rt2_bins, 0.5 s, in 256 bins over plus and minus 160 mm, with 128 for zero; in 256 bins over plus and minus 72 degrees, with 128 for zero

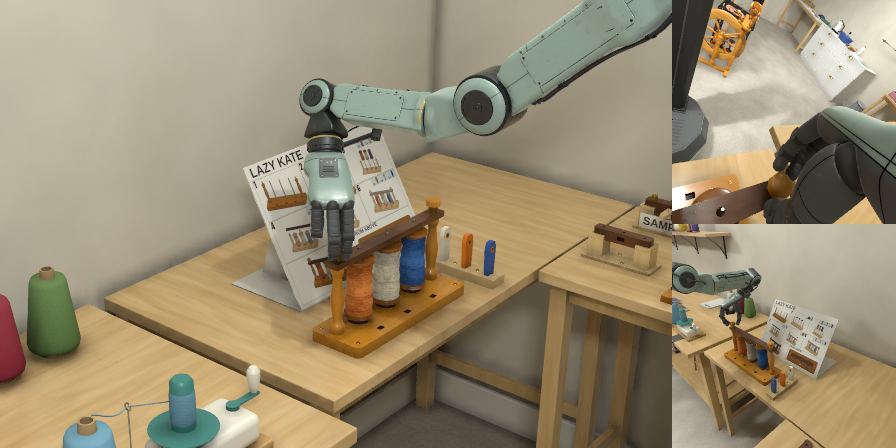R 571 249 198, 0 0 -100, -84 54 0, 33, tips 19 30 148, 31 82 150, 8 82 150, -13 48 80. Base. Camera -879 1332 1013, 74 -55 -39, -59 -80 1

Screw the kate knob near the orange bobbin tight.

0 128 128 128 128 128 130 187 127 130 128 128 126 128 128 126 128 128 128 128 128 128 128
